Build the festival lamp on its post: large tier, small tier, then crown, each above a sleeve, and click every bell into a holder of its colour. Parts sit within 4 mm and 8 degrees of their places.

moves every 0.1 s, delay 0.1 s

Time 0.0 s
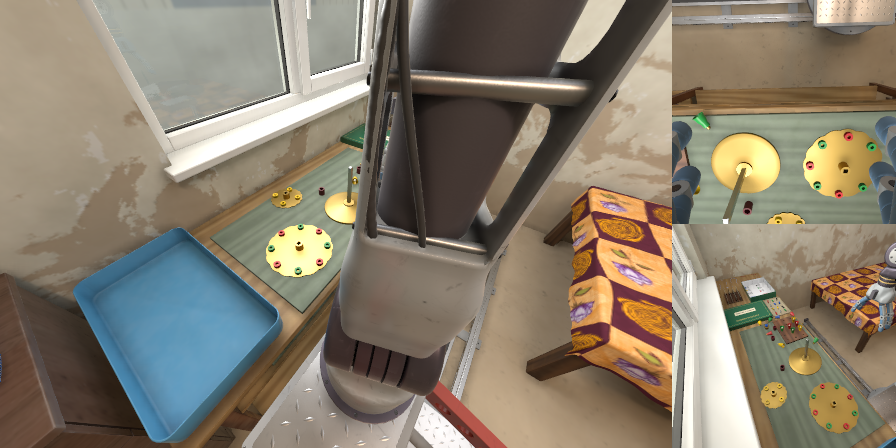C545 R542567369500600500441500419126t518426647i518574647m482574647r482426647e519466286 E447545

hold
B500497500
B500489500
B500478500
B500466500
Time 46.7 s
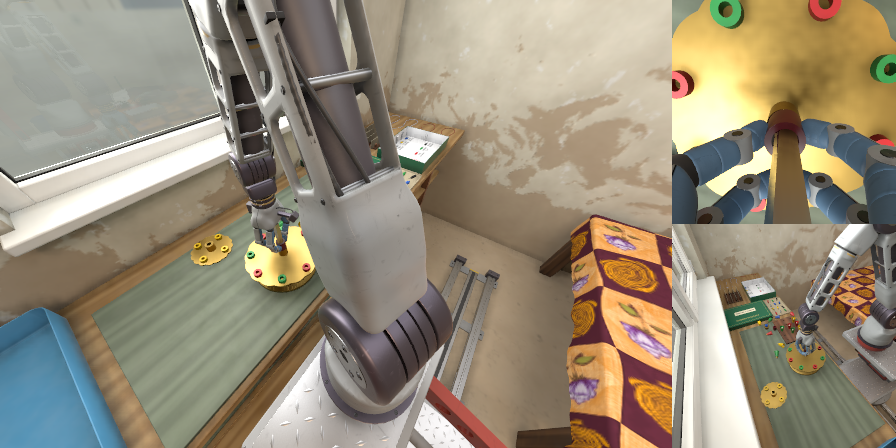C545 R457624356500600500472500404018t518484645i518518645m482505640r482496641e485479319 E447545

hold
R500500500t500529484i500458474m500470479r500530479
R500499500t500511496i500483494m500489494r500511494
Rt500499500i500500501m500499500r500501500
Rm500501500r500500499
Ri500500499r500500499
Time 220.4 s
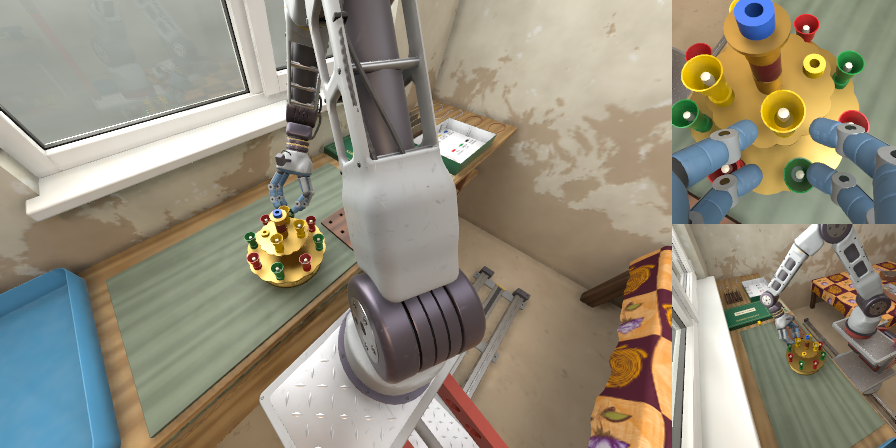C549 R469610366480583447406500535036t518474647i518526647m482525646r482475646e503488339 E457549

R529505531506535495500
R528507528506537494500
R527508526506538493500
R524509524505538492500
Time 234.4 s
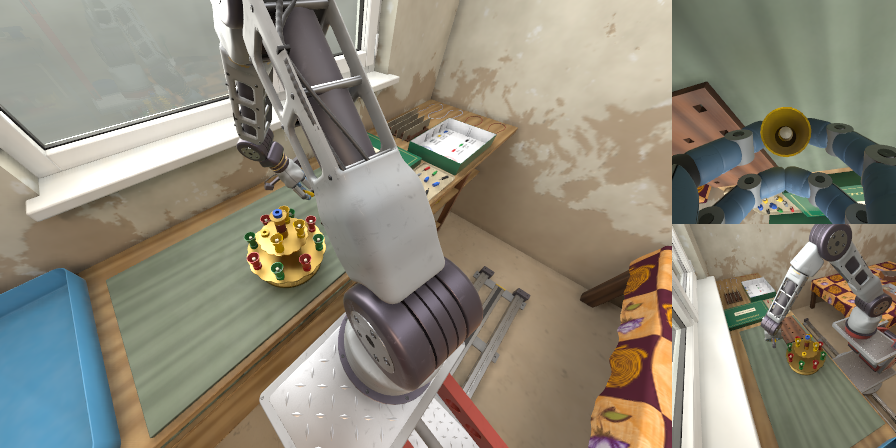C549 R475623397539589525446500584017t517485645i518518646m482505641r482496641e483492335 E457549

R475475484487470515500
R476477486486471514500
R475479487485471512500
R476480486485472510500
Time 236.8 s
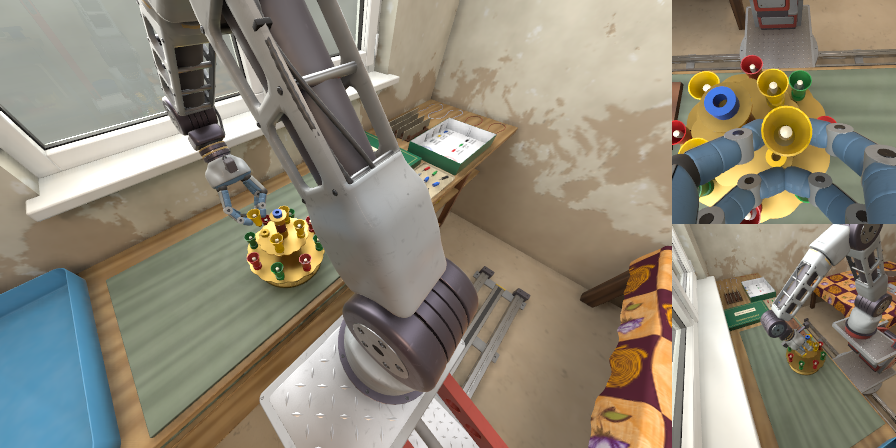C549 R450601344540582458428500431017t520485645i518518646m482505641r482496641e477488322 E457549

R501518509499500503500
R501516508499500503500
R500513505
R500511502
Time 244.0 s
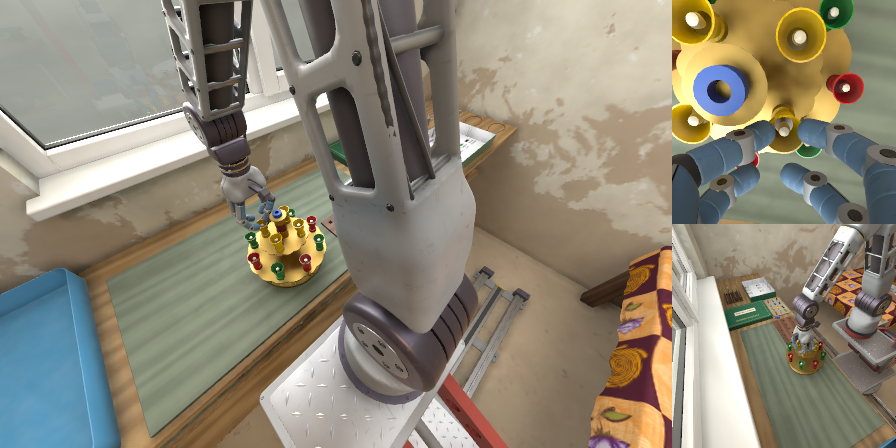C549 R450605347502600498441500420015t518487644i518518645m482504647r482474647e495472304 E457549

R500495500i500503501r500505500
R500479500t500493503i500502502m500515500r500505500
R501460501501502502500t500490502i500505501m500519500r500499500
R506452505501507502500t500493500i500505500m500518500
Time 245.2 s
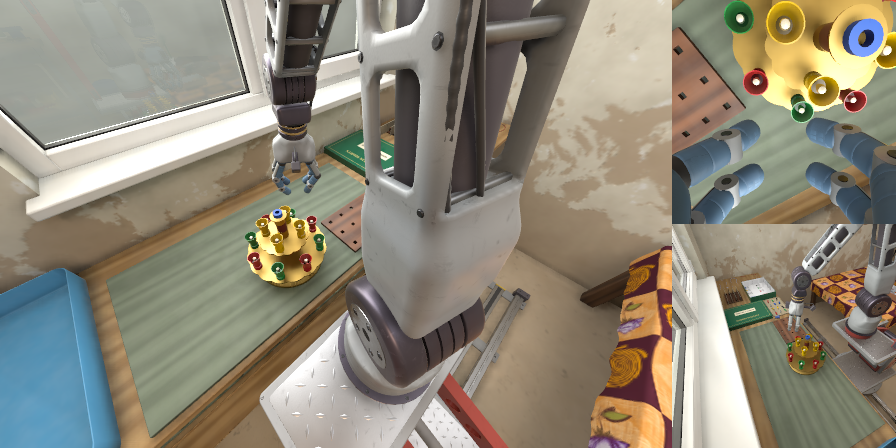C549 R479594369491599512401492493032t518476647i518524647m482524647r482476647e514467300 E457549

R537518523507539502500
R536517521508538501500
R533516520507537500500
R531515518507535499500
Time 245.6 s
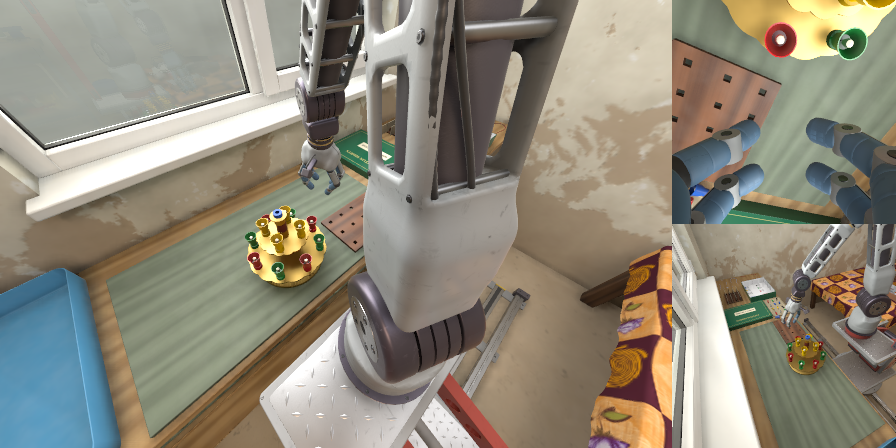C549 R493601378497597523408488538032t518476647i518524647m482524647r482476647e515468304 E457549

R528515517506534498500
R526513515506532498500
R526513516506533497500
R527514516506535496500
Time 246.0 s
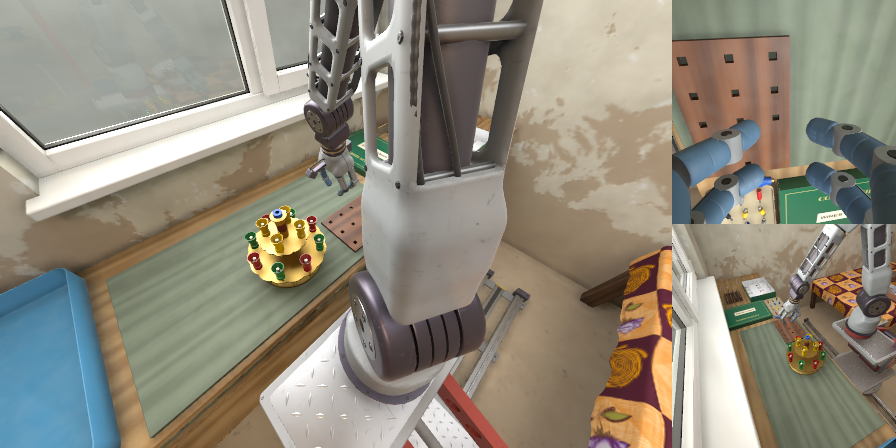C549 R506607385513595529439484578032t518476647i518524647m482524647r482476647e514472314 E457549

R528516518506538496500
R529516519506539495500
R529516520505540494500
R529517520504540493500
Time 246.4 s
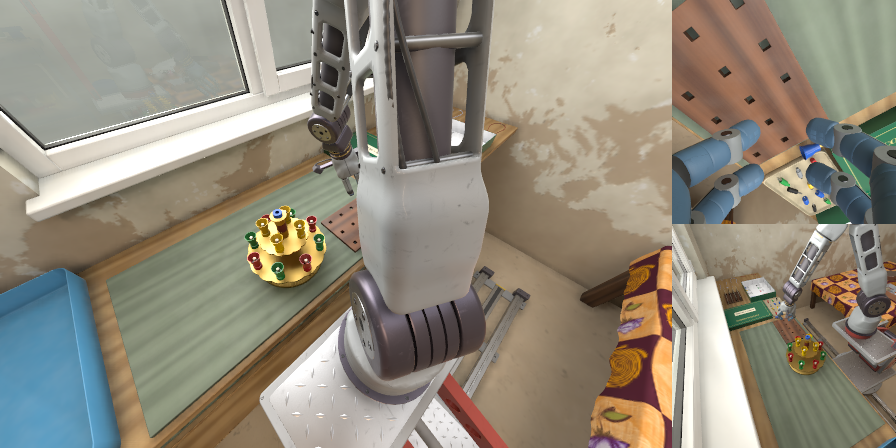C549 R518614393534591523487480597032t518476647i518524647m482524647r482476647e511478327 E457549

R529518521503540493500
R529518522503540493500
R529518524502540493500
R529519525501539493500
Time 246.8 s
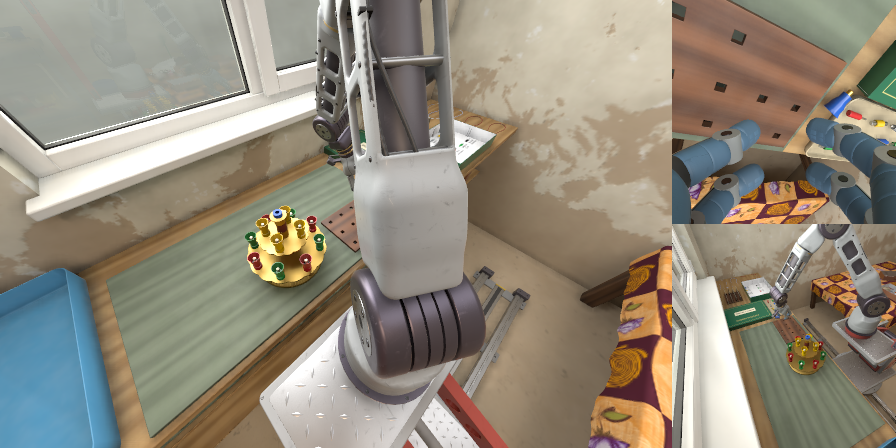C549 R531621402550587502539475589032t518476647i518524647m482524647r482476647e511491345 E457549

R530520527499538493500
R532521528498537493500
R533521530498536493500
R533521530498533494500
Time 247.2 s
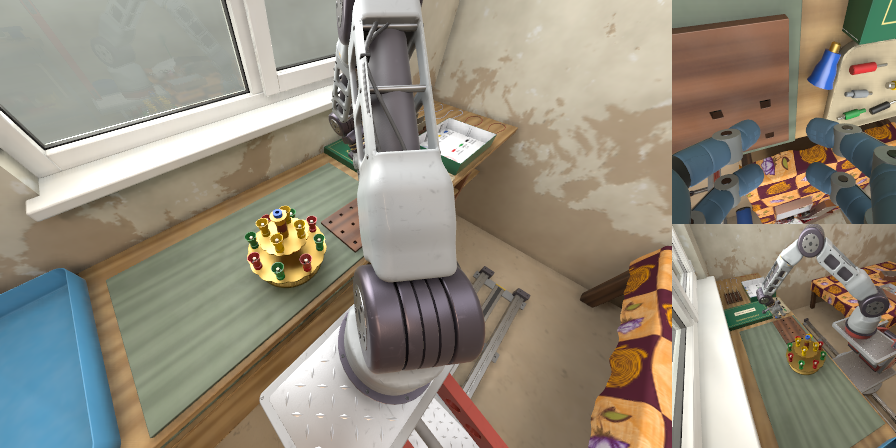C549 R544629412551581472577471557032t518476647i518524647m482524647r482476647e517511363 E457549

R531519528498529495500
R524515522498521497500
R516510515499512498500
R507504507500505499500
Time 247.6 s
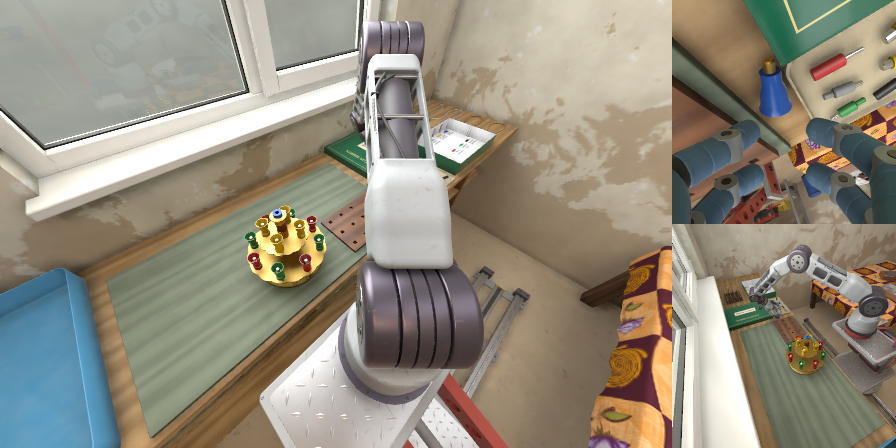C549 R553635421543578454590469532032t518476647i518524647m482524647r482476647e525529374 E457549

hold
hold
R500500500
R500501501499501500500
R500503502497503500500
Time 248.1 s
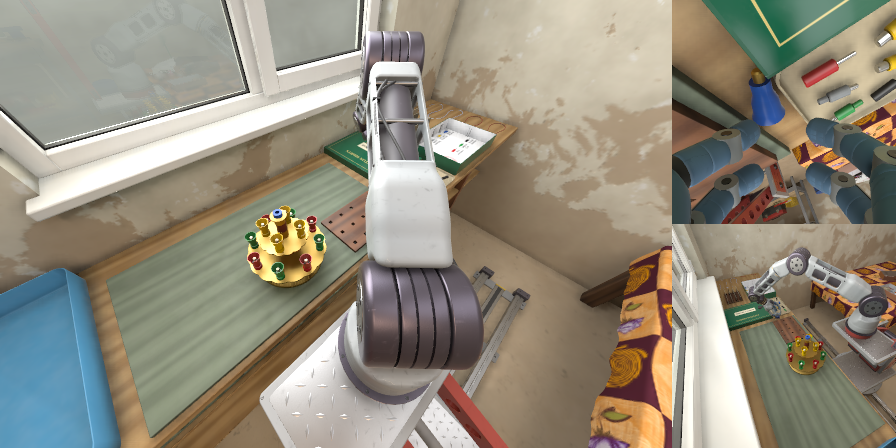C549 R554635421543578454590468530032t518476647i518524647m482524647r482476647e526531374 E457549

R501505503493507499500
R501508504489511498500
R501511503486514498500
R501514499487513499500
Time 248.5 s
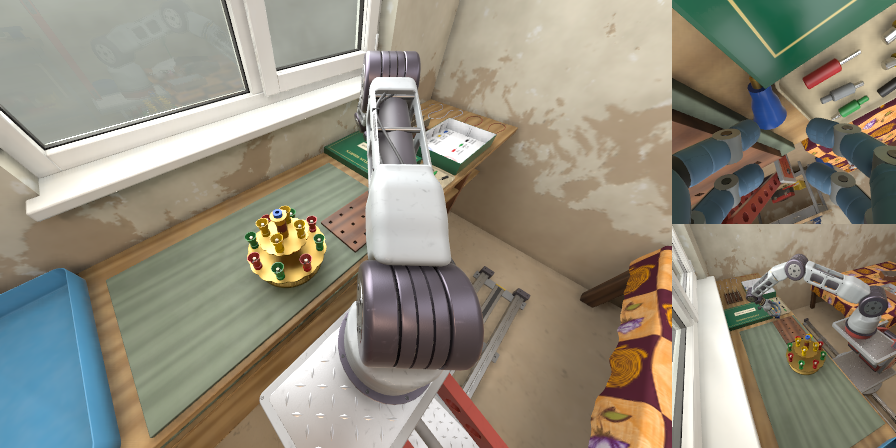C549 R554637422538571441592470523032t518476647i518524647m482524647r482476647e528547379 E457549

R501516495490510499500t500502500i500497500m500497500r500502500
R501514493t500505500i500495500m500495500r500505500
R501510493i500495500m500495500
R501504496500500500500t500505500i500495500m500495500r500505500
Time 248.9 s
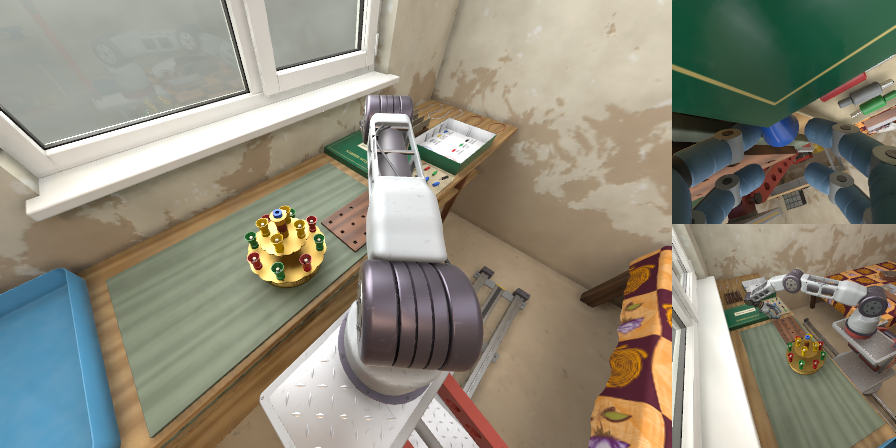C549 R554643420531563429594471516026t518479647i518521647m482521647r482479647e530558381 E457549

Rt500505500i500495500m500495500r500505500
R500501500t500501500i500498500m500498500r500501500
Rt500507498i500489496m500491497r500509497
Rt500512495i500480492m500484493r500516493
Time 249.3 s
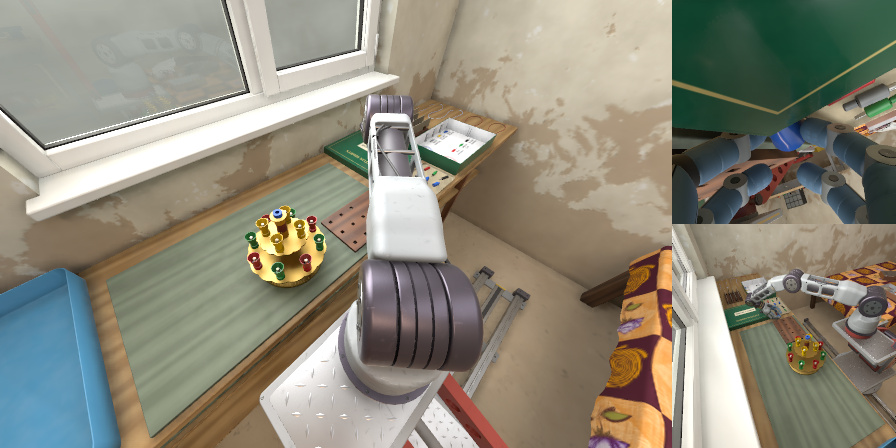C549 R554643419531563429594471516023t518481647i518520647m482517647r482483647e530558381 E457549

Rt500516493i500475489m500479490r500521490
Rm500485493r500515493
Rt500517493i500473488m500489495r500511495
Rt500515494i500477490r500510496
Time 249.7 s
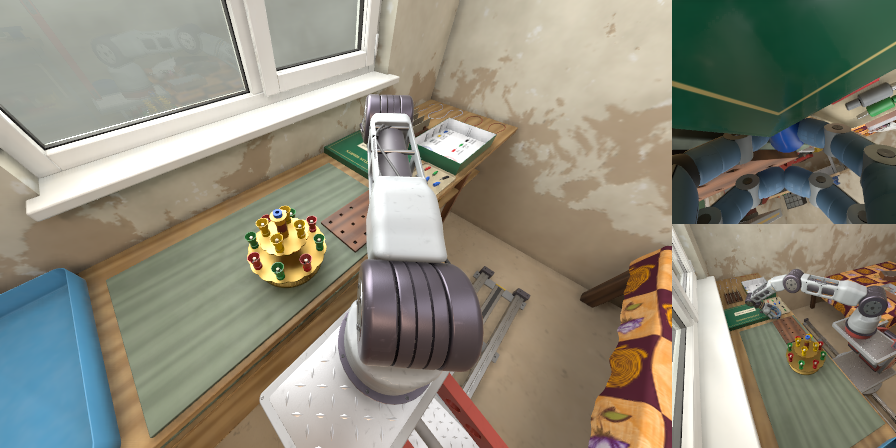C549 R554644419531563429594471516017t518484646i518517646m482506642r482494642e530558381 E457549

Rt500510497i500484494m500496499r500504499
R500498500t500509497m500497499r500503499
R502491501t500508498i500485495m500498500r500502500
R499482502t500507497i500488496m500500501r500500501
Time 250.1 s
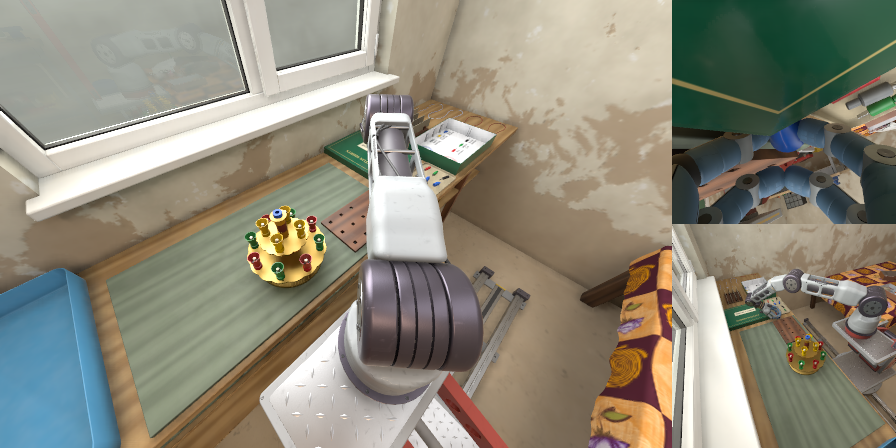C549 R554642419531563429594471516018t518483646i518517646m482506643r482494643e530557381 E457549

R488472503i500489496
R471469503500501500500t500508497m500499499
R455474502m500499499r500501499
R444485502499502500500
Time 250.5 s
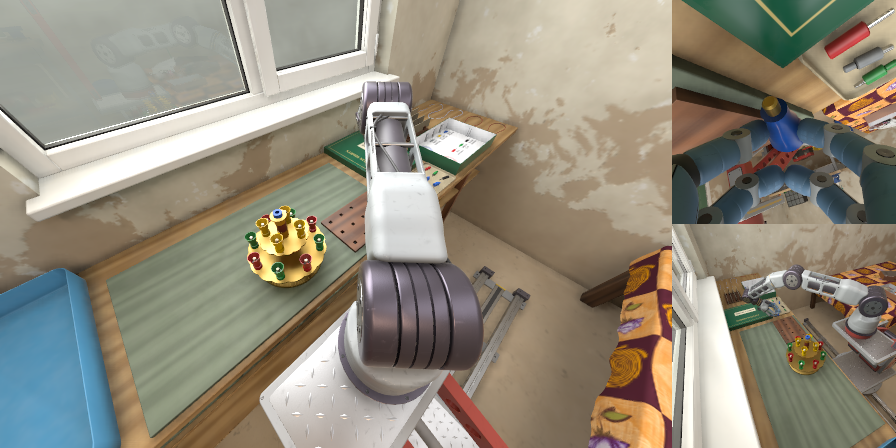C549 R544631420531564429595471515018t518483646i518517647m482507643r482493644e525550380 E457549

R439494503
R440502503499502500500i500488496
R445509503500502500500i500489496
R454515503i500488496
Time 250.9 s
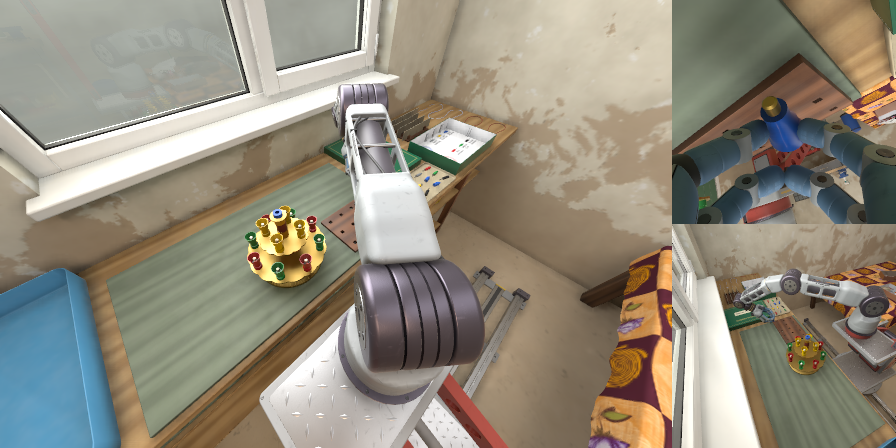C549 R520631421529563428595471513018t518483646i518517647m482507643r482493643e512555380 E457549

R468515502t500509497m500498499r500502499
R481513501t500508498i500489496m500499500r500501500
R492511500
R497509500
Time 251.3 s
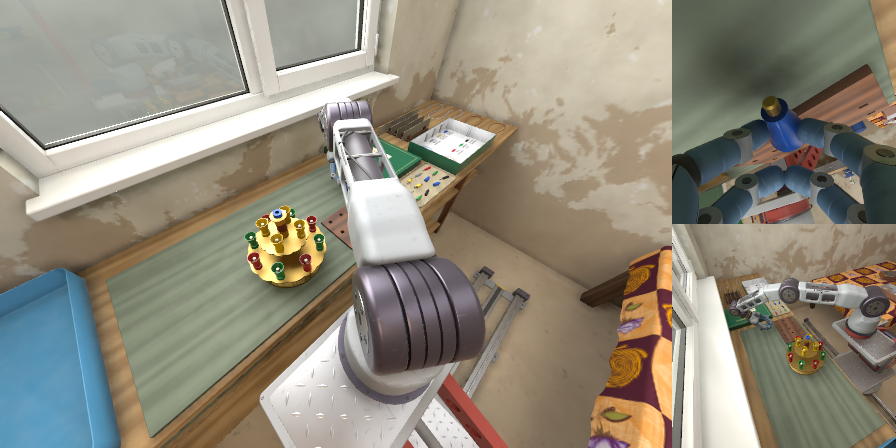C549 R511637422529563428595471513018t518483647i518517647m482507644r482493644e507562380 E457549

R500506500
hold
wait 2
R500501499
R499503499
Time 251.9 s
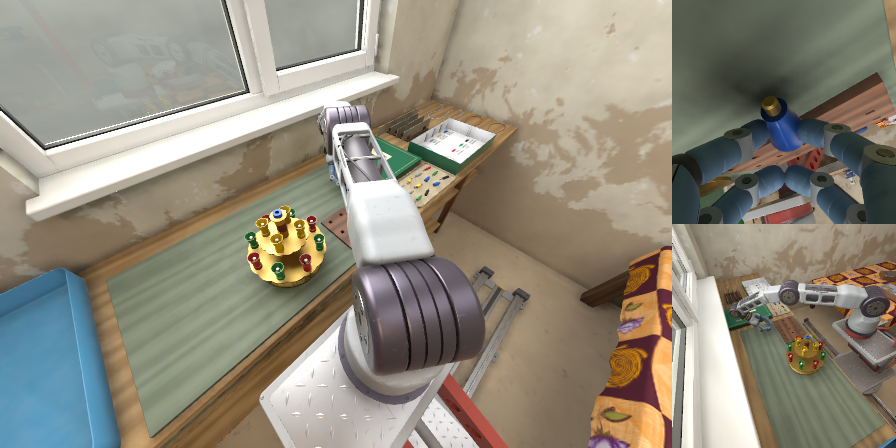C549 R510638422529563428595471512018t518483647i518517647m482507644r482493644e507564380 E457549

R499505499
R499506499
R499506499
R499506499
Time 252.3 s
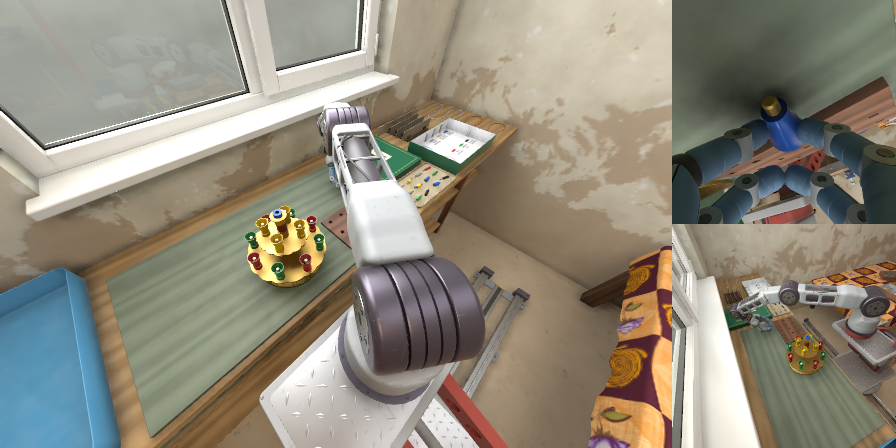C549 R510640421529563428595471512018t518483647i518517647m482507644r482493644e507564380 E457549

R500505500
R500499500t500508496i500485494m500497498r500503498
hold
hold
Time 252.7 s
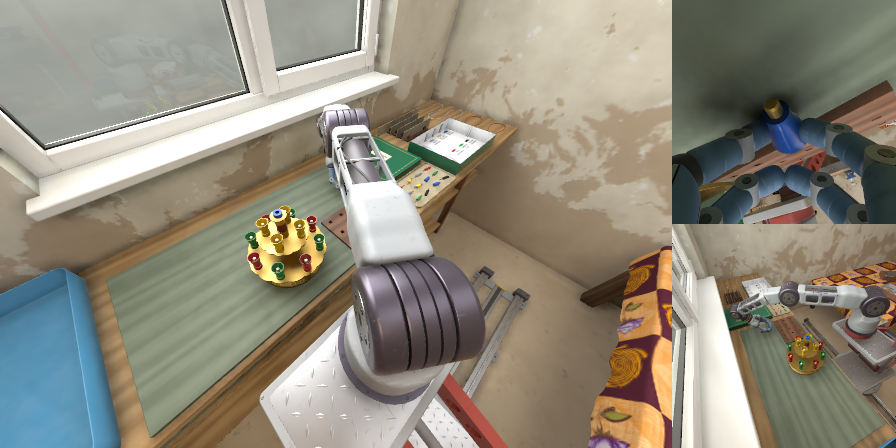C549 R510640421529563428595471512018t518484646i518518647m482507643r482493643e506565380 E457549

Ri500486495
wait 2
Rt500504499i500493498m500499500r500501500
R500499500t500501500i500500501m500499500r500501500
Rt500499500i500501500m500501500r500499500
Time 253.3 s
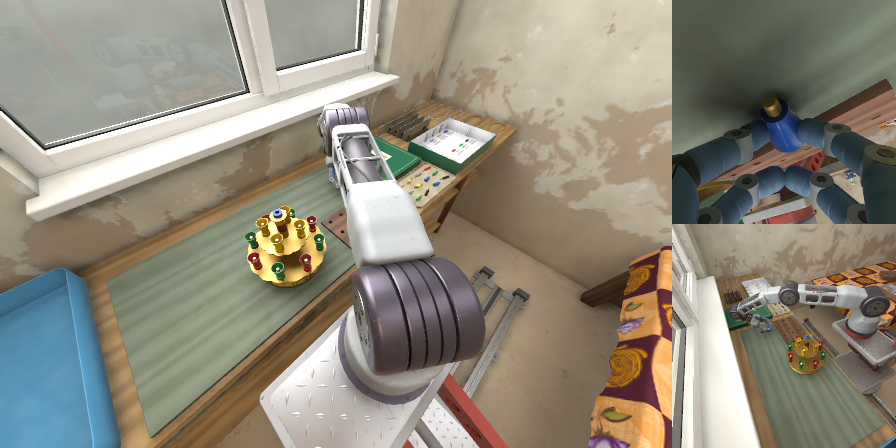C549 R510640421529563428595471512018t518483646i518517646m482507643r482493643e506565380 E457549

hold
Rt500499500i500500499m500502500r500499500
Rt500499500i500501500r500498500
Rt500495500i500505500m500506501r500494501
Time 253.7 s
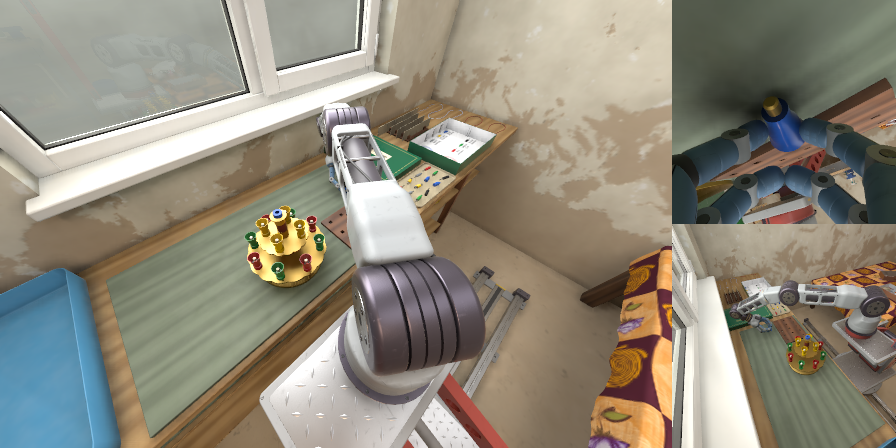C549 R510640421529563428595471512022t518482647i518519647m482508643r482492643e506565380 E457549

Rt500493500i500506500m500512502r500488502
Rt500495500i500504500m500512503r500488503
Rt500498500m500510502r500490502
R500499500
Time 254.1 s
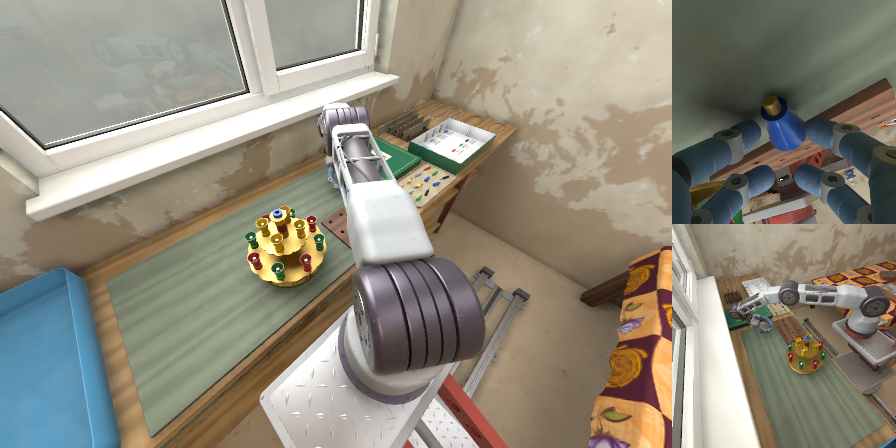C549 R510640421529563428595471512033t518476647i518524647m482519645r482481645e506565380 E457549

R501493500501500501500m500504501r500496501
R501487499501497503500t500499500i500501500m500504501r500496501
R503484499503488510500
R503488498504478518500m500502500r500498500
